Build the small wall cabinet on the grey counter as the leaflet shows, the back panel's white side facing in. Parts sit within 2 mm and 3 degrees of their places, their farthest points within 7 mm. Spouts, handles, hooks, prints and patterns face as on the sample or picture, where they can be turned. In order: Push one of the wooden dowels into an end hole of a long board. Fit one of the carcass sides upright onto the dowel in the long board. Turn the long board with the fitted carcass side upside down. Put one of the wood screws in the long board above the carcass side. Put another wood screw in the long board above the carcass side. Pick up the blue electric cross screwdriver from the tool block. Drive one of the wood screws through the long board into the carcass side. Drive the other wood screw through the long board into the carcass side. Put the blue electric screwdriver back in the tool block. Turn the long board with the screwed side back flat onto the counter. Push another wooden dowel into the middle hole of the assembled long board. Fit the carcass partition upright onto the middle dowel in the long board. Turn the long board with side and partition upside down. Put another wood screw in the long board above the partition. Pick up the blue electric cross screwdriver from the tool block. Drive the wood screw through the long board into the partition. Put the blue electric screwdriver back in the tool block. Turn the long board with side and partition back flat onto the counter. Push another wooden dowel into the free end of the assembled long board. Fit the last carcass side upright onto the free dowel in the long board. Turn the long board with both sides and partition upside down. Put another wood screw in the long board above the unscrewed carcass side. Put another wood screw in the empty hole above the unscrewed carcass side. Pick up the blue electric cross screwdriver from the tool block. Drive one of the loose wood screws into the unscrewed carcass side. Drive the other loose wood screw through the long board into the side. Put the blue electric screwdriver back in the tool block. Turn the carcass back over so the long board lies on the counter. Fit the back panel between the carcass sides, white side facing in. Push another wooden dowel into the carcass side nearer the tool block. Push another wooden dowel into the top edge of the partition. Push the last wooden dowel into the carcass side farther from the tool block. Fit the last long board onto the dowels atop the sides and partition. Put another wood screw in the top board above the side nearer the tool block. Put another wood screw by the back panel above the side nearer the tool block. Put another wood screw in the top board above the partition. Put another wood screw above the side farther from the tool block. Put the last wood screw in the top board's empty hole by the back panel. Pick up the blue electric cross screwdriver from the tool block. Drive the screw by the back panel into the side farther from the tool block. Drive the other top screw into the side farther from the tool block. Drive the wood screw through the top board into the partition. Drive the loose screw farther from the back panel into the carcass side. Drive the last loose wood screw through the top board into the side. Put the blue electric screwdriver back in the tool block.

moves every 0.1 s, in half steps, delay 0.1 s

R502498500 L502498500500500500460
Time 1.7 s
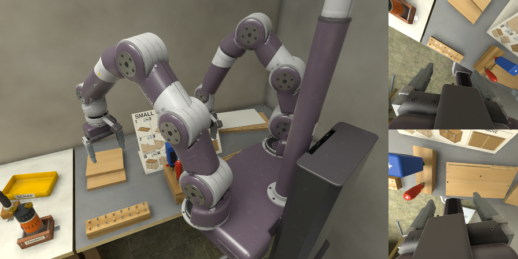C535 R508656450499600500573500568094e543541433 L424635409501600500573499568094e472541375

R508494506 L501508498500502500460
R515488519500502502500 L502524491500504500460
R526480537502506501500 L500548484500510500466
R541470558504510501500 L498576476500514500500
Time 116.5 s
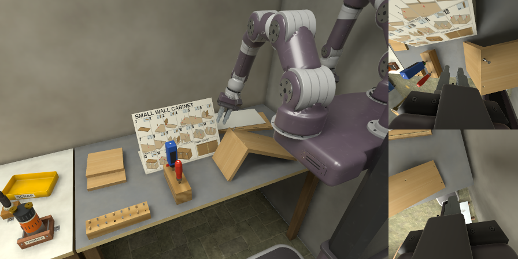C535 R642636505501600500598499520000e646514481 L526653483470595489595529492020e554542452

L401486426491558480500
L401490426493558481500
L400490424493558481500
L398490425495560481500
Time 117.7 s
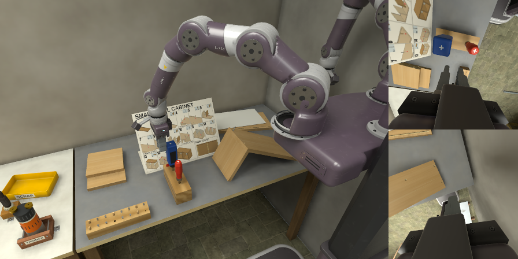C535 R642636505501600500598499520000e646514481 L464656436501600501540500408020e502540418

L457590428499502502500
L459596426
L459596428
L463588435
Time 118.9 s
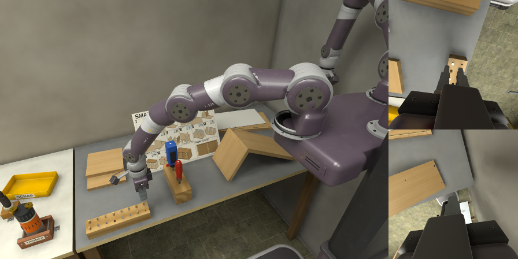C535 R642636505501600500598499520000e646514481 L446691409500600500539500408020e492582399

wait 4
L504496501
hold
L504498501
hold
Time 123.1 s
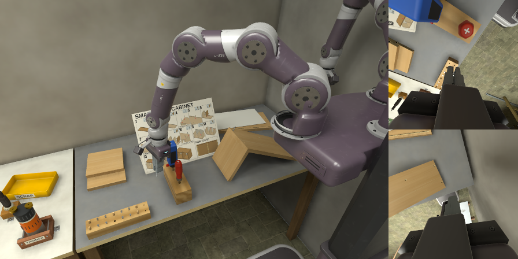C535 R642636505501600500598499520000e646514481 L465661419490599497566504425006e499545409

L581404542501462510500
L588422546501462510500
L595444548503462512500
L604466554505462511500
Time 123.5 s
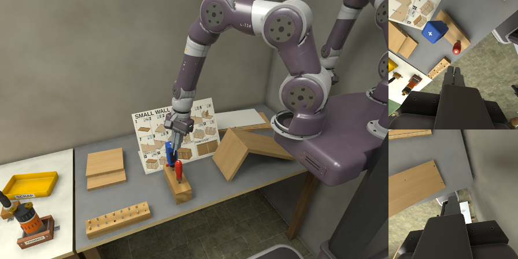C535 R642636505501600500598499520000e645514481 L483643429482598493584512446006e517525415

L612484558505462511500
L614496560505462511500
L617500561505462513500
L615504562507462513500
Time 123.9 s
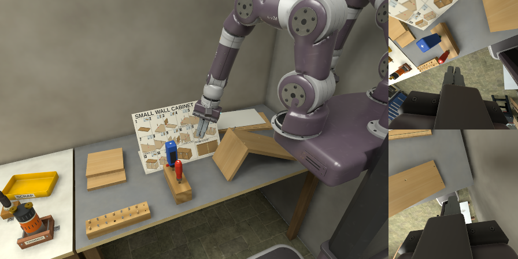C535 R642636505501600500598499520000e645514481 L507640441474596490593523473006e539522420

L612508560509464512500
L612518560509464512500
L610530559509464512500
L608540559510464514500
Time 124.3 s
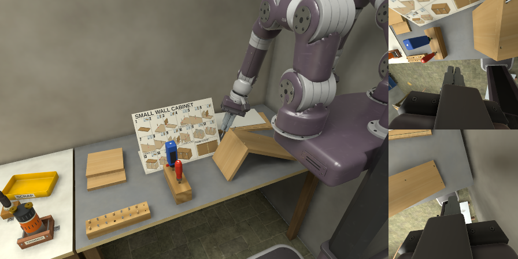C535 R642636505501600500598499520000e645514481 L534643456466593487594535503006e560530429

L607548557510464514500
L600546551511468512500
L587540544511472512500
L567530535508480508500
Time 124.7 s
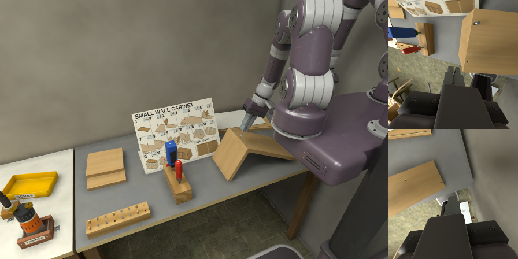C535 R642636505501600500598499520000e645514481 L553652466460590484586543525006e571540437

L540520521507488504500
L519510510504494501500
hold
hold
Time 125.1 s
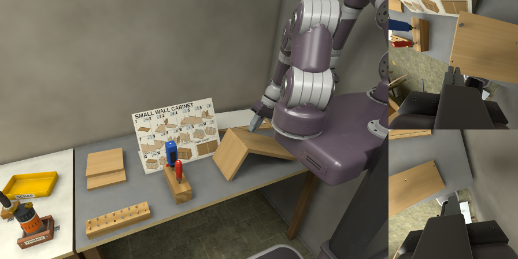C535 R642636505501600500598499520000e645514481 L561656470458589483582545534006e578547441

hold
hold
hold
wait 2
L497500497
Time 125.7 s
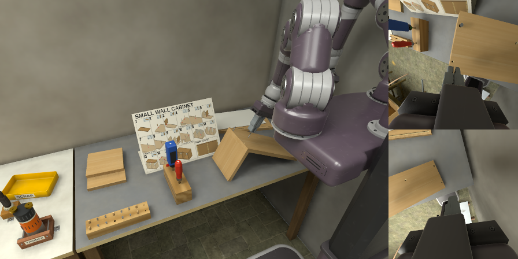C535 R642636505501600500598499520000e646514481 L561656470458589483583545534006e578547441

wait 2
L499498496
hold
L495506495
L490518492
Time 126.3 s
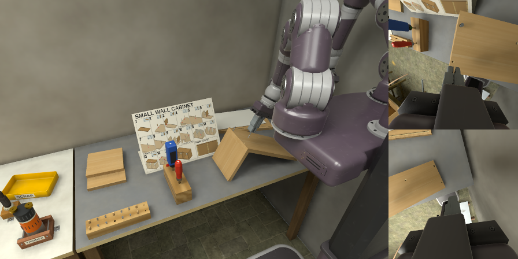C535 R642636505501600500598499520000e646514481 L561656470458589483583545534006e578547441

L485524491
L485524491
L488518493
L491510496
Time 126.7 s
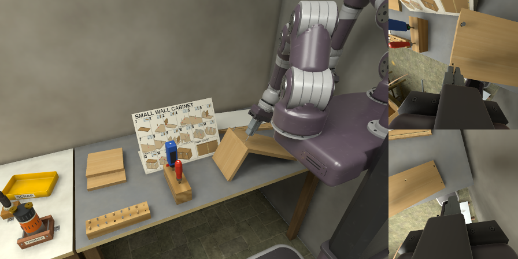C535 R642636505501600500598499520000e646514481 L558661468458589483582545534006e577550442

L494506500
L494506500
L496506499
L497506497
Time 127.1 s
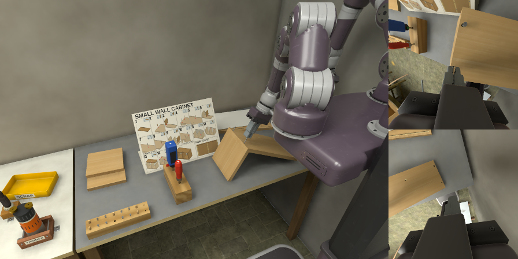C535 R642636505501600500598499520000e646514481 L557663468458589483583545534006e576552442

L497504495
hold
hold
L497504495
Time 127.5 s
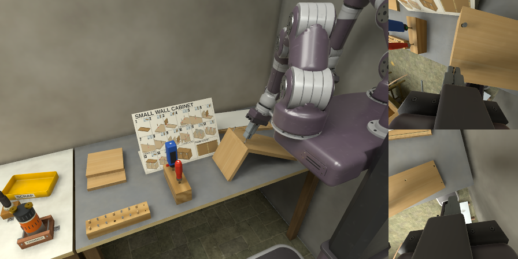C535 R642636505501600500598499520000e646514481 L557664468458589484583545534006e576553442

L495510495
L493512496
L493510496
hold
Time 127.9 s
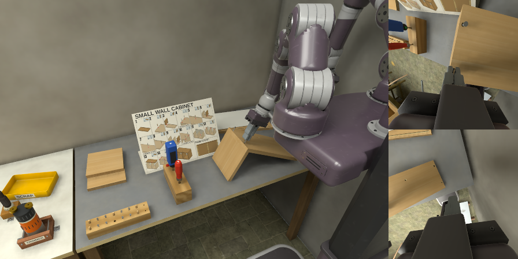C535 R642636505501600500598499520000e646514481 L556666468458589483583545534006e575555443

hold
hold
L499498496500500500514
hold
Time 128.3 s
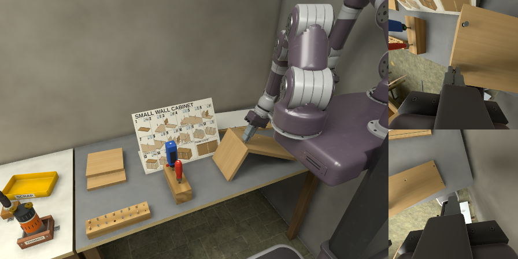C535 R642636505501600500598499520000e646514481 L555667468458589483583545534006e575555443

hold
hold
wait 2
L502492501500500500540
L503482505502500500540
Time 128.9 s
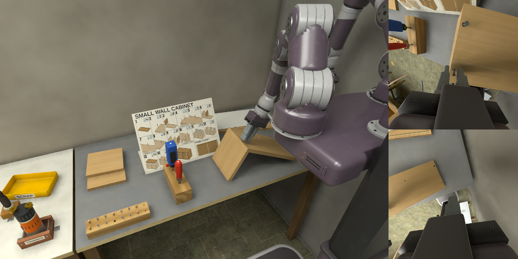C535 R642636505501600500598499520000e646514481 L555667468458589483583545534020e575555443

L494470510503500495534
L481460513504500491500
L457458511506500484500
L433460503509500477500
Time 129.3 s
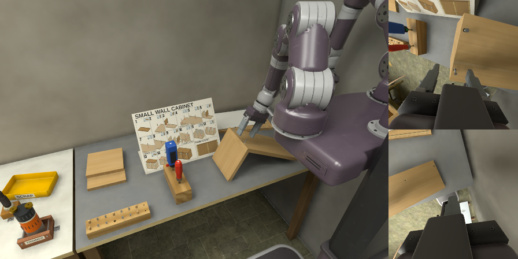C535 R643636505501600500598499520000e646514481 L554661470461591485584542535066e573550442

L409466490510500475500
L395470477510500475500
L392472472510500475500e411468467
L391472470511500477500
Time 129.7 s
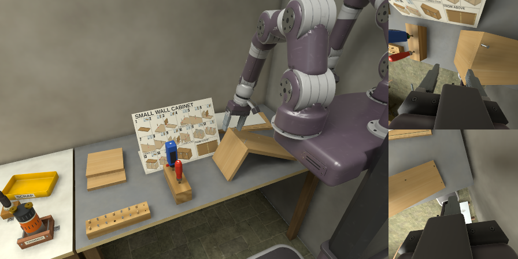C535 R642636505501600500598499520000e646514481 L536654469479597492590522537066e556539437

L391472470509500479500
L389474470506500482500
L389480468503500487500
L386486467502500493500
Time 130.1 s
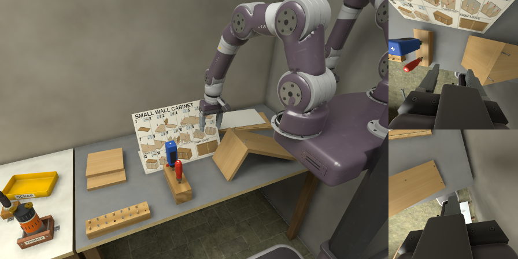C535 R642636505501600500598499520000e646514481 L512648464496600499593504537066e537534430

L386494465501500498500
L389502462
L402508465
L420510469
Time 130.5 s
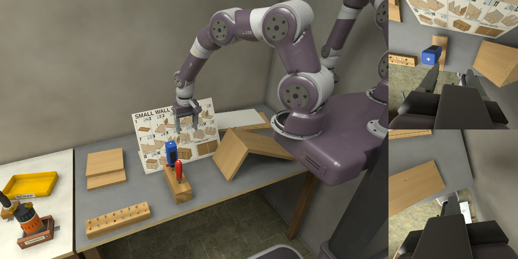C535 R642636505501600500598499520000e646514481 L487646457501600501593499537066e522538425

L447508478
L470504489
L490502494
hold
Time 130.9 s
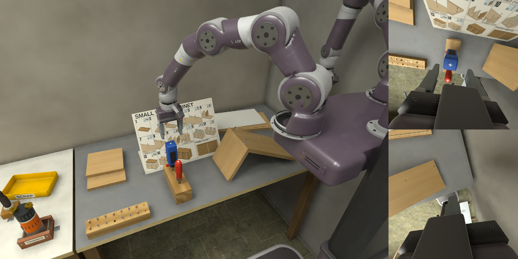C535 R642636505501600500598499520000e646514481 L474648453500600501593499537066e515543422

hold
hold
hold
hold
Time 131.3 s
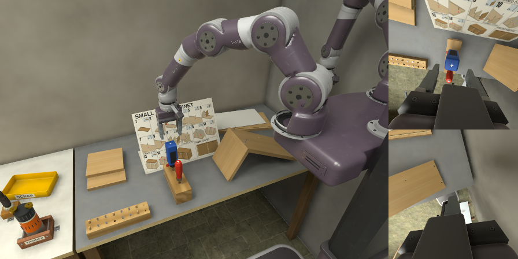C535 R642636505501600500598499520000e646514481 L473648452500600500593500537066e515543422

hold
L504498499
L504496501
hold
hold
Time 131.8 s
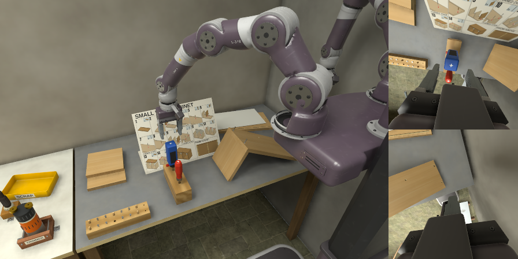C535 R642636505501600500598499520000e645514481 L474648453500600500593500537066e515543422

hold
L501510496500498500500
L500522494500496500500
L499536494500494500500
L497548495500494500500
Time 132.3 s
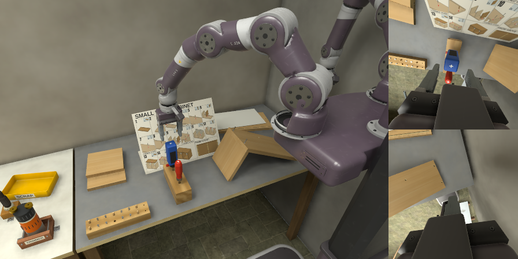C535 R642636505501600500598499520000e645514481 L474651452500600500592500539066e514545423

L499558494
L501560496
L501560498
L502558500
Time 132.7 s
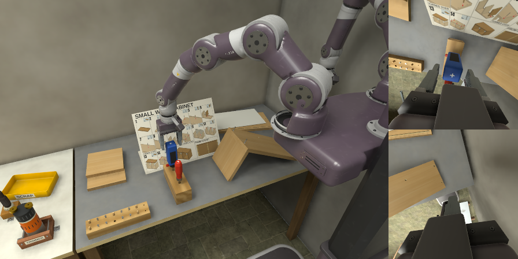C535 R642636505501600500598499520000e646514481 L473663451501600500591500541066e511554424

L502556500
L502548500
L501534498
L501518498
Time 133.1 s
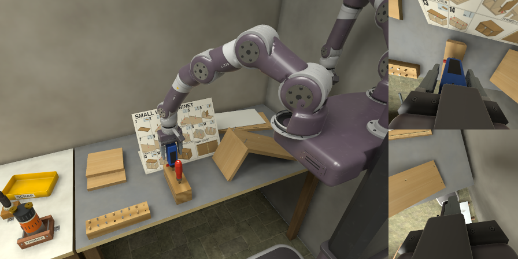C535 R642636505501600500598499520000e646514481 L473676452500600500591500541066e510565425

hold
L502500500
L502498500
hold
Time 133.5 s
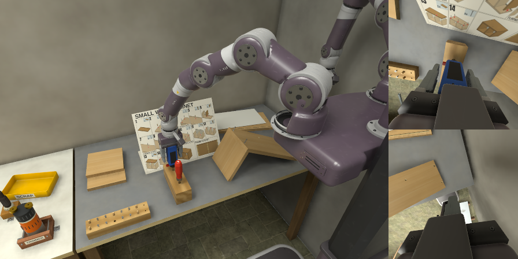C535 R642636505501600500598499520000e646514481 L473678452500600500591500541066e510568425

L502496500500500500460
L502498500500500500460
L501498498500500500460
L501498498500500500490
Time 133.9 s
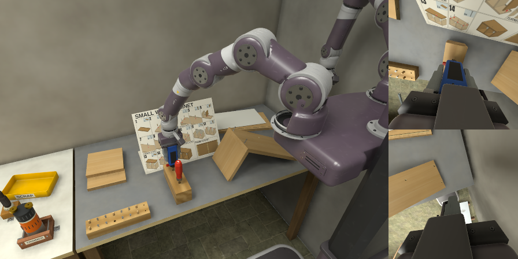C535 R642636505501600500598499520000e646514481 L473678452500600500591500541046e510568425

L501498498500500500490
L501498498500500500490
hold
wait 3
R496510493498496507500 L502492500
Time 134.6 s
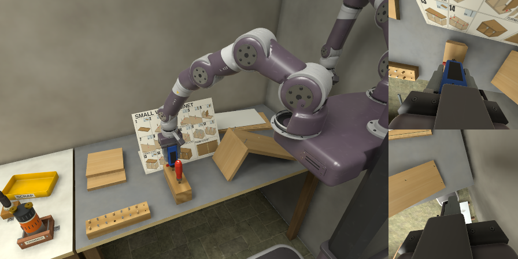C535 R642636505501600500598499520000e646514481 L473678452500600500591500541046e510568425

R486526487495490514500e505510511 L504482499e508490498
R476546477493484520500 L502466500
R470564470492480525500 L501454498
R465570468494482524500 L503444497
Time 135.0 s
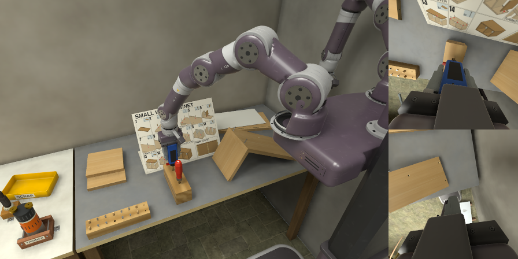C535 R638642503492600497596509526000e646519484 L473675452500600500591500541046e511565424

R465568468495486522500 L504438499
R473552474497490513500 L504434499
R485532483500496506500 L508434500
R494516491 L524436506
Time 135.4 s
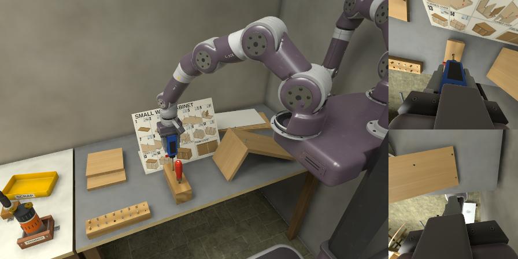C535 R631656497479597491590523536000e646533486 L473663452500600500591500541046e512554423

L542440512
L565450519
L581456527500500500500
L590462529499500502500
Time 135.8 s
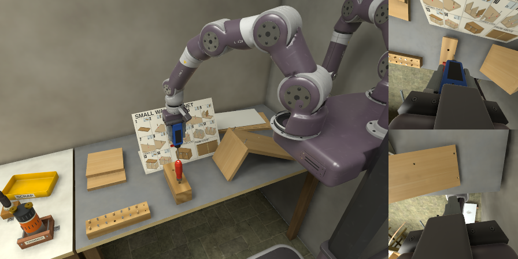C535 R630658496477597491590524536000e646535486 L482651454500600500591500541046e519542424

L592462528499500504500
L590462529498500507500
L588460529495502512500
L586460530492502517500
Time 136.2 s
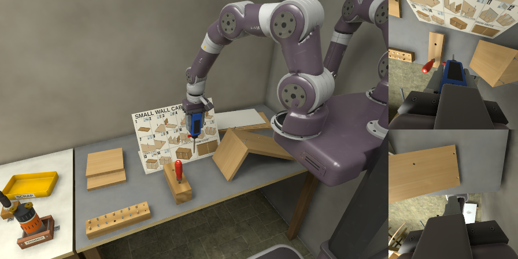C535 R630658496477597491590524536000e646535486 L501643460495600499591505542046e532532426

L585460528490500519500
L589462525491500521500
L588468521491502521500
L592472520489502523500
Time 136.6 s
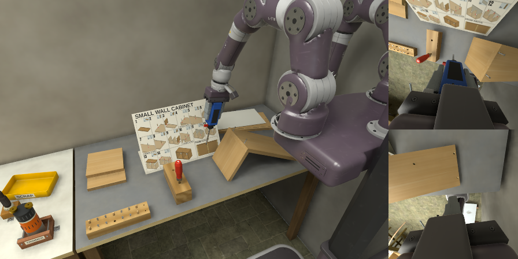C535 R630658496477597491590524536000e645535486 L519635466481598492589521540046e548525429

L591476518489502523500
L584478516491502521500
L573482512494500516500
L554486509495500512500e540500519
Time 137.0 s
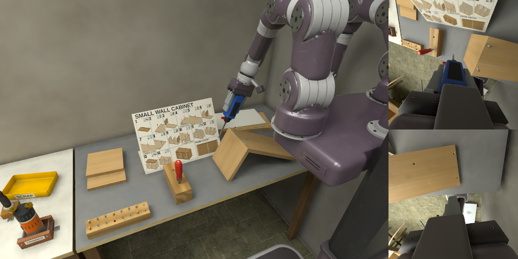C535 R630658496477597491590524536000e645535486 L538630470464592486584539537046e563525432

L534490504496500507500
L517494502
hold
hold
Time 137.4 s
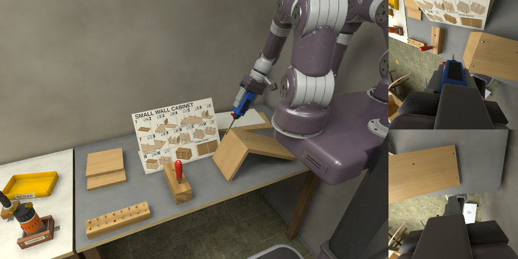C535 R630658496477597491590524536000e645535486 L547628472458589483582546535046e569525434

hold
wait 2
R500498498 L499498496
hold
hold
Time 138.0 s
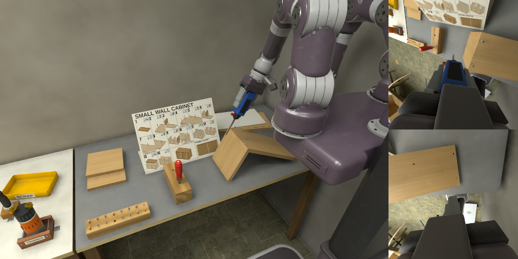C535 R630658497477597491590524536000e645535486 L547628471458589483582545535046e569525434

hold
B504497500
B514490500
B525481500
R502502508 B533475500
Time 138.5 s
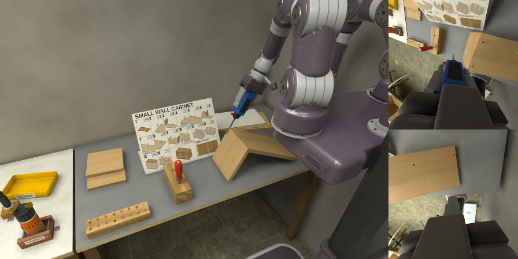C535 R630658498477597492590524536000e646535489 L547628473458589483582545535046e570525437

B532476500
B523483500
B510493500
hold
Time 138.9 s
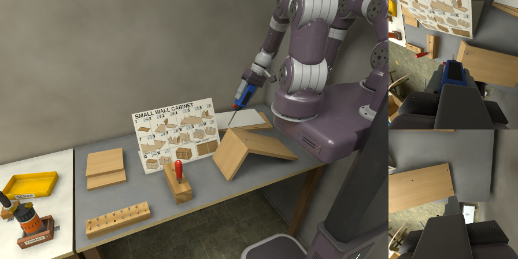C535 R635659517477597490590525536000e650535505 L552629492458589482582546535046e574525453

hold
hold
hold
hold
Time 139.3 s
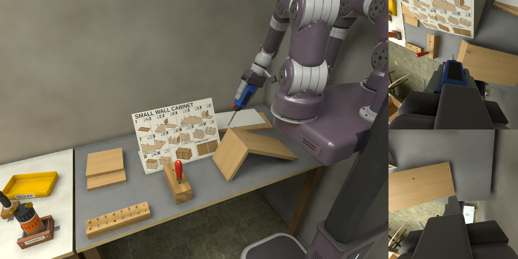C535 R634657513477597492590524536000e650535504 L551627487458589484582545536046e574525452

hold
hold
hold
hold
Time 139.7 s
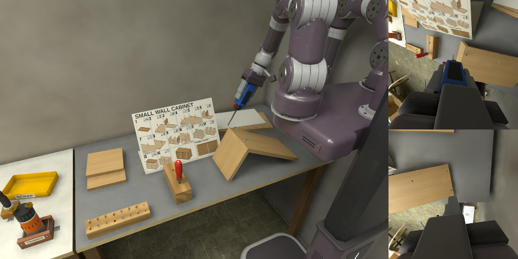C535 R635659516477597491590525536000e650535505 L551628491458589483582546535046e574525453

R494508500 L506490490
R488524509 L518482489
R481544513e491518504 L533470485e516468492
R471560507e474562513 L546462478
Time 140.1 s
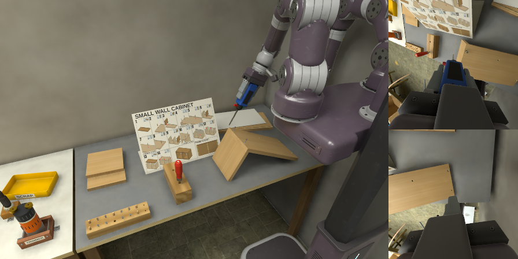C535 R633661516477597491590524536000e649538506 L553626489458589483582545535046e575524452

R460578496 L556464478
R454588483 L556472486
R456586466 L540488511500502500500
R463580452502502500500 L523508533
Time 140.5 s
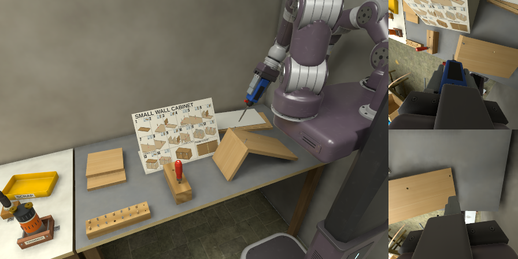C535 R625677516477597490590525536000e642554507 L564619485458589483582546535046e580518448

R474562445 L506520548
R482546447 L495524553
R490528461 L493518539
R496512474 L495510522
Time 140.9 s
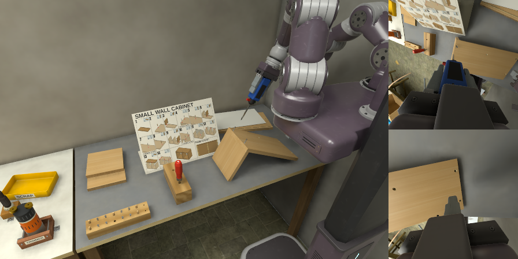C535 R618692506478597491590524536000e636568499 L566623495458589483582546534046e582522457

R499502486 L498502507
hold
hold
R500500498
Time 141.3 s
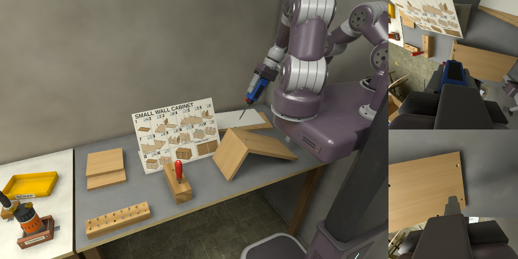C535 R618693502477597491590524536000e636570496 L566625498458589484582545534046e582524459

hold
hold
hold
hold
